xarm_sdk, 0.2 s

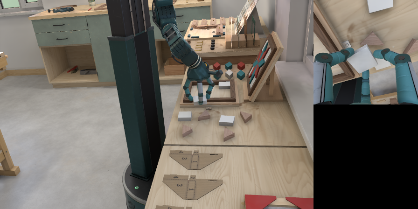R 294 -121 74, 2 -1 -100, -48 -88 0, 53, tips 0 -38 153, 25 14 151, -34 19 152. Base. Camera 845 -1175 635, -54 73 -43, 83 55 -11
arm.set_servo_cartesian([294.2, -121.1, 73.6, -179.8, -1.0, -28.5])
arm.set_gripper_position(307)
arm.move_thumb(0.0, -37.9, 152.6)
arm.move_index(24.6, 14.2, 150.6)
arm.move_middle(-33.6, 19.4, 152.5)
base.move(0.0, 0.0, 0.0)

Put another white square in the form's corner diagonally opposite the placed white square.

arm.set_servo_cartesian([276.4, -92.4, 73.5, -179.8, -1.0, -10.5])
arm.set_gripper_position(222)
arm.move_thumb(0.0, -31.2, 151.2)
arm.move_index(24.5, 14.2, 150.6)
arm.move_middle(-24.6, 14.4, 150.3)
